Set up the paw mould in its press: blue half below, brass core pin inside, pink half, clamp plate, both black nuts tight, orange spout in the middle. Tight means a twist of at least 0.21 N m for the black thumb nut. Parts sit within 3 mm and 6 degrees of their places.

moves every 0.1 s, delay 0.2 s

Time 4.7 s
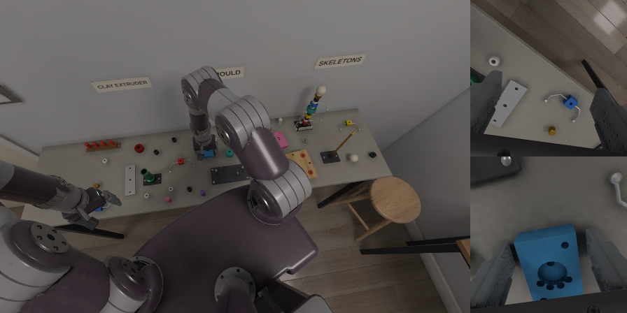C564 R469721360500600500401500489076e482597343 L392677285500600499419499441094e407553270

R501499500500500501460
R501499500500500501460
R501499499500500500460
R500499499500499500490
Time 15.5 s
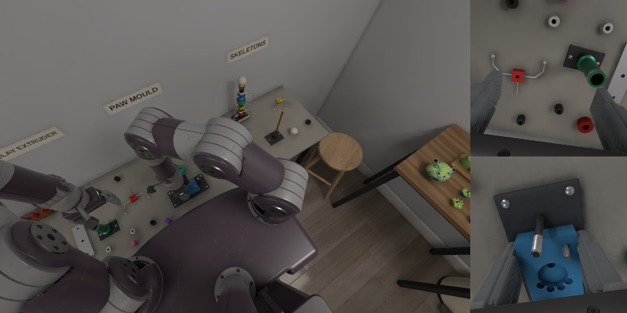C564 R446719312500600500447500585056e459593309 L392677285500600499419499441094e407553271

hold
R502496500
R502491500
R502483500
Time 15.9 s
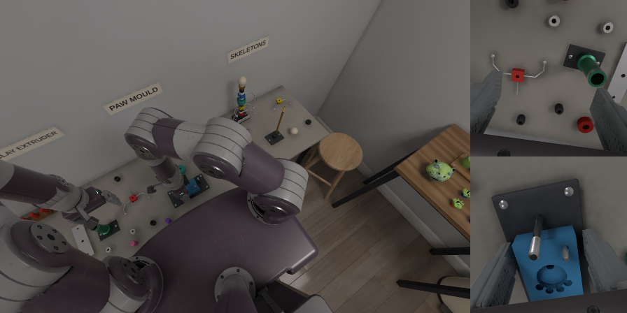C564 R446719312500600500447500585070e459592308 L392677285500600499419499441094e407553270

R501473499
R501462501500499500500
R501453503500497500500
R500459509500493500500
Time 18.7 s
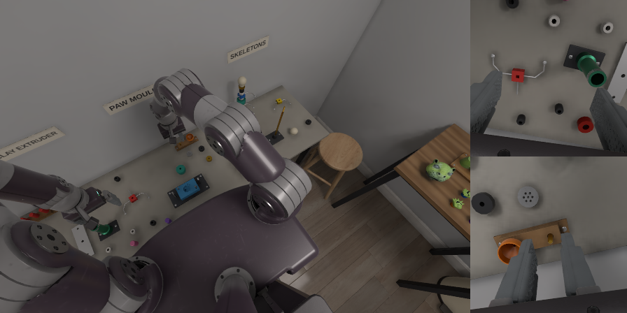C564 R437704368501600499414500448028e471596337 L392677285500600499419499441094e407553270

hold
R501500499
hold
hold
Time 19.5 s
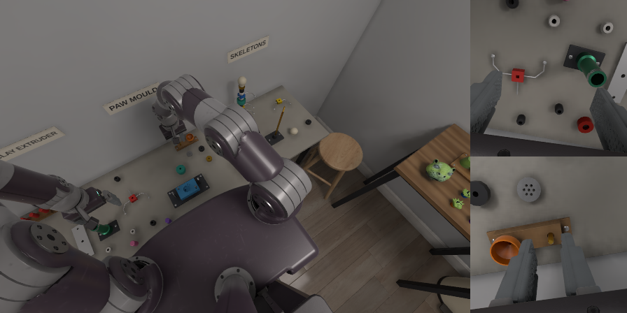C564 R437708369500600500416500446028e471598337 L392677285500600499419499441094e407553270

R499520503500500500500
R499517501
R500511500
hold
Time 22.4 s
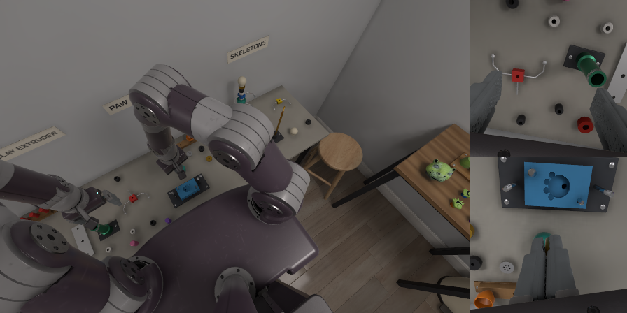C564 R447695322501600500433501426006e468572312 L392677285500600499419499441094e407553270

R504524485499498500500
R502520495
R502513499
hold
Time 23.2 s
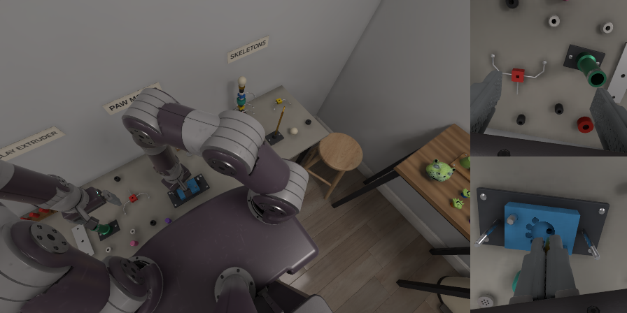C564 R449706314501600500436500423006e464580309 L392677285500600499419499441094e407553270

R500507500500500501500
R501509500
R501510500
R501510500
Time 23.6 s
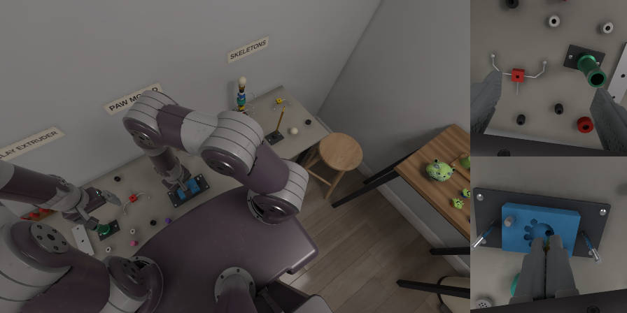C564 R449709314500600500436500423006e463583309 L392677285500600499419499441094e407553270

R501510500
R501508500
R501506499
R501503499
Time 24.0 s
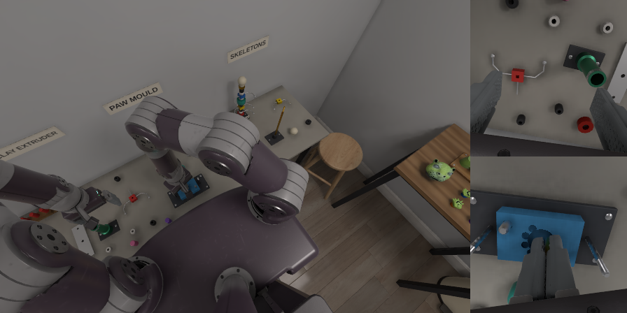C564 R449713314500600500436500423006e462587310 L392677285500600499419499441094e407553270

hold
hold
R501500500500500500511
hold
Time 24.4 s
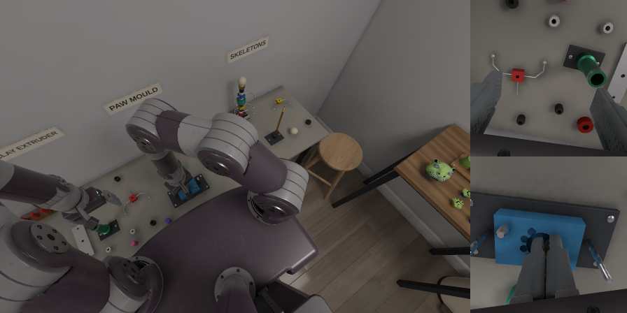C564 R449714314500600500436500423006e461588310 L392677285500600499419499441094e407553270

R501500500
hold
R501497500
R501492500
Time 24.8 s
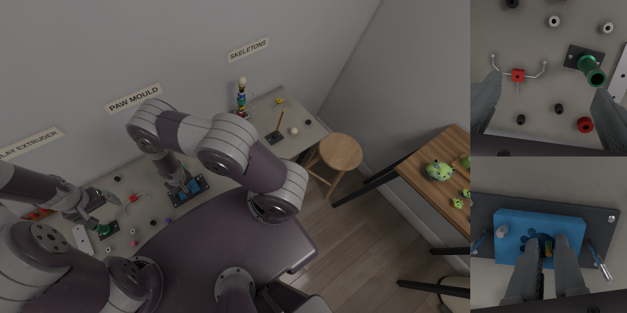C564 R449714314500600500436500423017e462588310 L392677285500600499419499441094e407553270

R501484500
R501475499
R504466503
R509460509
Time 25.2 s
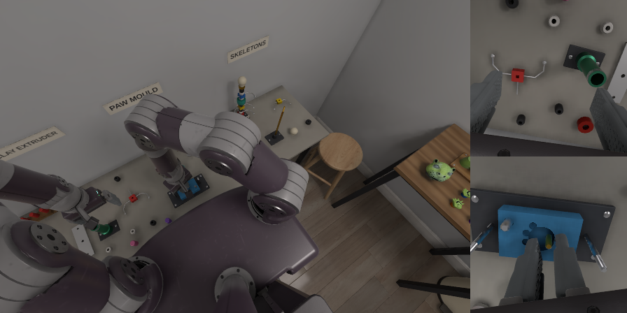C564 R449708314500600500436500423017e463582309 L392677285500600499419499441094e407553270

R516467520500501500540
R525484533500502499540
R531497541500502499540
R533502543500502499519
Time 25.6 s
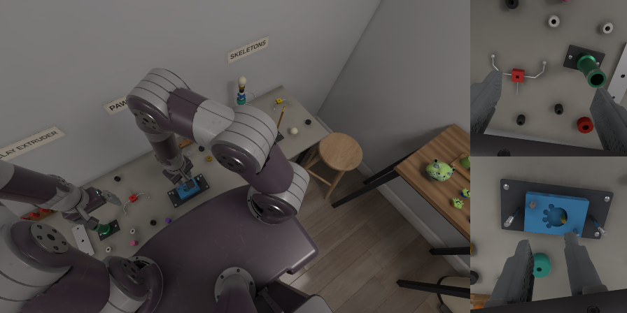C564 R455695323500600500435500424057e472570315 L392677285500600500419499441094e407553271

R533504543500502500500
R533504543501502500500
R533504542501502499500
R534503543501502499500
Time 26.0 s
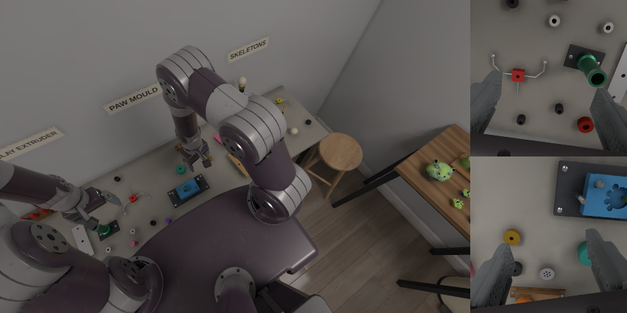C564 R468696341499600500433499425076e482571329 L392677285500600499419499441094e407553270

R533503543501502500500
R533504542501502499500
R532506542501502499500
R531508541500502499500
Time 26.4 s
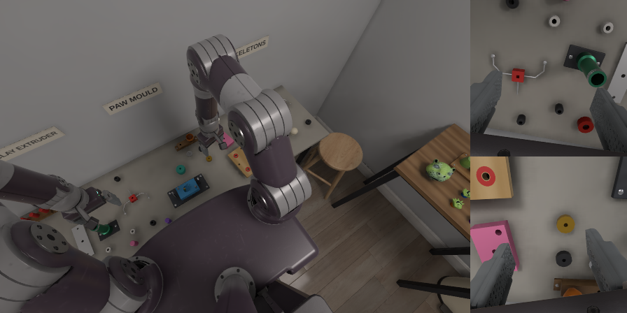C564 R481698360500600500431499427076e494574341 L392677285500600499419499441094e407553270

R526514532500502499500
R517523520
R508524510
R503517503
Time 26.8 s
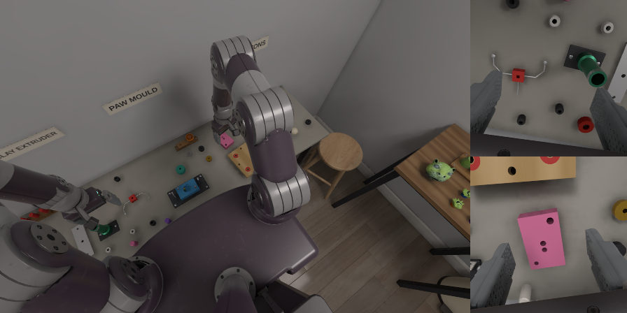C564 R491705374500600499429499429076e501583349 L391677285500600499419499441094e407553270

R501510499
R501504498
R501500499
hold
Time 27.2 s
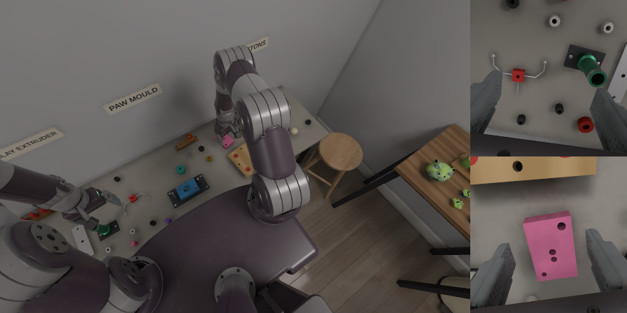C564 R492710375500600499430500429076e502588351 L392677285500600499419499441094e407553270

hold
hold
hold
R500499498
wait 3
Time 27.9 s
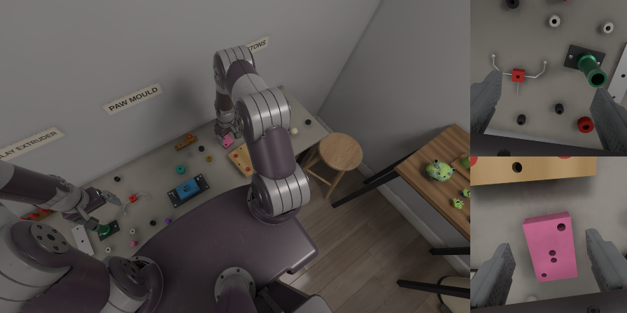C564 R492710375500600500429500429076e501587351 L392677285500600499419499441094e407553270

R500504499
R501511499501501501500
R501519499
R501523499
R500519499500500500500
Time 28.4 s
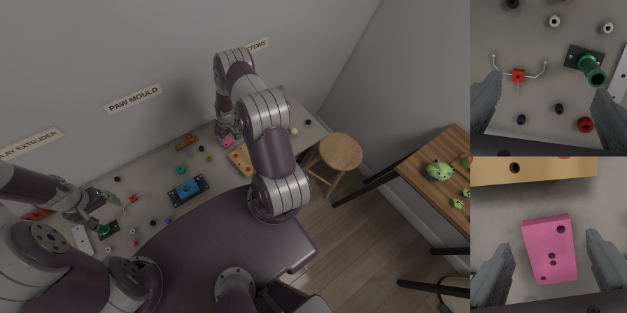C564 R492714374500600500429500430076e501592352 L392677285500600499419499441094e407553270

R500513499
R500506499
R501501499
hold
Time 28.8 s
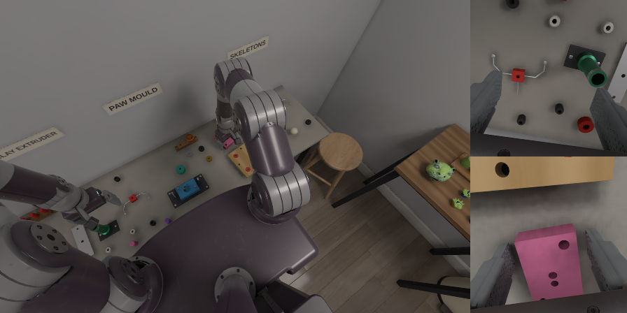C564 R492721374500600500429500430076e501598353 L392677285500600499419499441094e407553270

R501499499500500500460
R500499499500500500460
R500499500500500500460
R500499500500500500490
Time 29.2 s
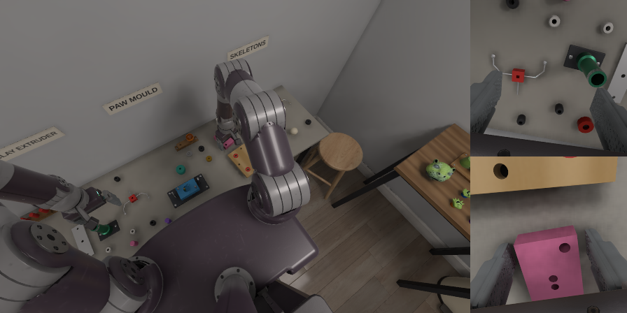C564 R492721374500600500429500430055e501598353 L392677285500600499419499441094e407553270

R501499499500500500490
R501499499500500500490
hold
hold
R500499499
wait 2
R500494499
R500487499
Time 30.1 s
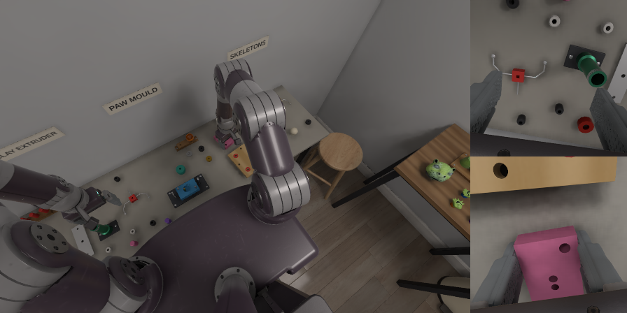C564 R492721374500600500429500430056e501598353 L392677285500600499419499441094e407553270

R501476499
R500466498
R496460492500495500500
R491460485500489500500
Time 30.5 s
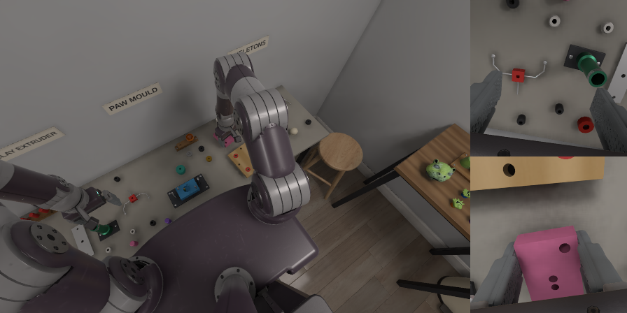C564 R492712374500600500429500430056e501589351 L392677285500600499419499441094e407553270

R486472478500485500500
R483486473499482500500
R482494472499481500500
R482496473500481500500
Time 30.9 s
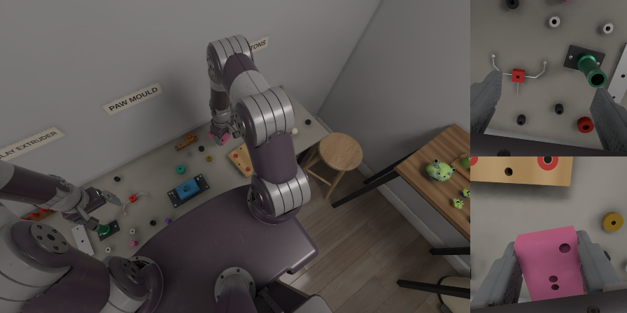C564 R486700366500600500445500416056e497577344 L392677285500600499419499441094e407553270

R483496472500481500500
R483496472500481500500
R483496472499481501500
R483496472499481501500
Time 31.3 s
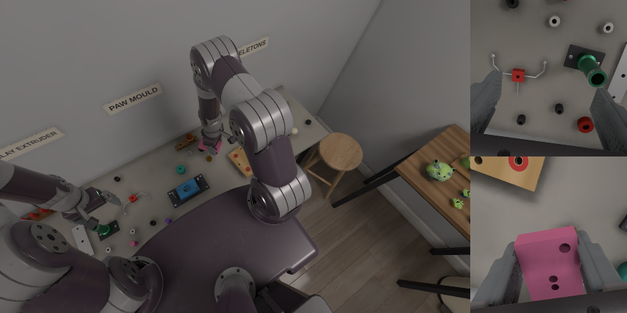C564 R479698354500600501472501404056e490574337 L392677285500600499419499441094e407553270

R483496472500481500500
R483496472500480500500
R483495472500481501500
R483496471499481500500
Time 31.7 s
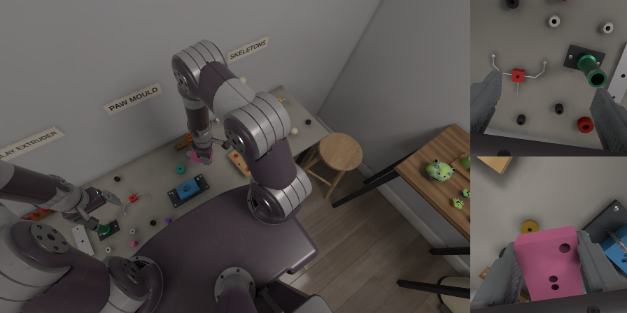C564 R471697342500600500501500400056e483572330 L392677285500600499419499441094e407553270

R482496472499481500500
R483496472500481501500
R483496472500481501500
R483496473500481500500
